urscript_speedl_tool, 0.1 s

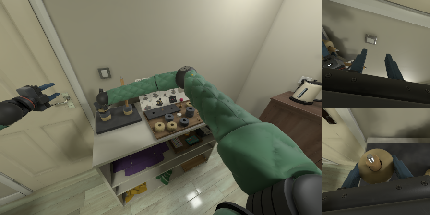R -451 473 688, -50 67 55, 74 0 67, 68. L -564 248 519, 6 0 100, 0 -100 0, 44. Base. Head -22 34. Camera 1467, 0 57 82, 100 -1 0

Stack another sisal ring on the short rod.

speedl(in_tool([-0.030, 0.001, 0.023, 0.00, 0.00, 0.00]), a=5) # right
rq_move(121) # right
speedl(in_tool([-0.003, 0.004, -0.005, 0.00, 0.00, 0.00]), a=5) # left
rq_move(154) # left
set_base([0.000, 0.000, 0.00])
set_head([0.00, 0.00])
